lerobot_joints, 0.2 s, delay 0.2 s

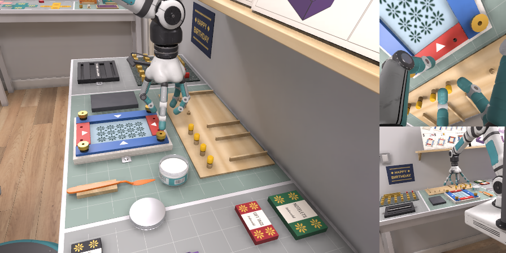R joints 10 20 98 0 62 7, 585 -88 81, 0 0 -100, 96 -29 0, 48, tips 0 -32 147, 112 -37 129, 19 26 147, -19 26 147, -106 -35 135. Torso joints 505. Base. Camera 230 -668 462, 51 66 -55, 81 -58 6
{"j1.pos": 9.7, "j2.pos": 19.5, "j3.pos": 98.0, "j4.pos": 0.2, "j5.pos": 62.3, "j6.pos": 7.2, "grip.pos": 30, "thumb_x.pos": 0.0, "thumb_y.pos": -31.8, "thumb_z.pos": 146.6, "index_x.pos": 112.5, "index_y.pos": -36.8, "index_z.pos": 129.2, "middle_x.pos": 19.1, "middle_y.pos": 26.1, "middle_z.pos": 146.8, "ring_x.pos": -18.9, "ring_y.pos": 26.0, "ring_z.pos": 146.7, "little_x.pos": -105.7, "little_y.pos": -34.5, "little_z.pos": 135.5, "t1.pos": 504.9, "forward.pos": 0.0, "left.pos": 0.0, "turn_left.pos": 0.0}

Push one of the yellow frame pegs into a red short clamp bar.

{"j1.pos": 9.8, "j2.pos": 20.4, "j3.pos": 98.1, "j4.pos": 0.2, "j5.pos": 61.4, "j6.pos": 7.1, "grip.pos": 30, "thumb_x.pos": 0.0, "thumb_y.pos": -32.1, "thumb_z.pos": 146.3, "index_x.pos": 112.6, "index_y.pos": -36.9, "index_z.pos": 129.0, "middle_x.pos": 19.5, "middle_y.pos": 26.4, "middle_z.pos": 147.5, "ring_x.pos": -18.6, "ring_y.pos": 26.4, "ring_z.pos": 146.6, "little_x.pos": -109.9, "little_y.pos": -35.8, "little_z.pos": 131.4, "t1.pos": 504.9, "forward.pos": 0.1, "left.pos": -0.1, "turn_left.pos": 0.0}
